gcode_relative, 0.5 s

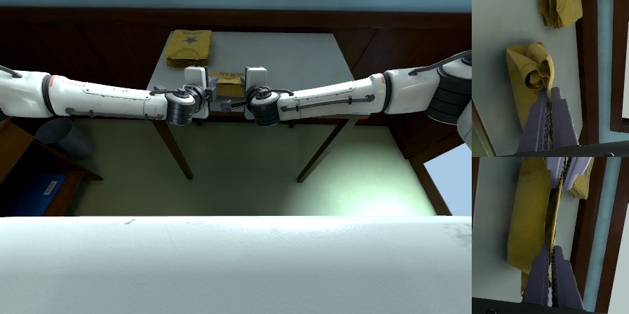R 653 -30 869, 90 15 -40, 41 -1 91, 5. L 656 73 868, 89 -20 -40, 41 -2 91, 5. Base. Head 0 60. Camera 137 0 1257, 50 0 -87, 0 -100 0

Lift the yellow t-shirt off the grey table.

T1 G91 G1 X-29.4 Y3.9 Z-36.4 A-0.4 B-9.0 C-0.2 S0.0
T2 G91 G1 X-29.4 Y3.4 Z-36.0 A-0.4 B-8.9 C0.0 S0.0
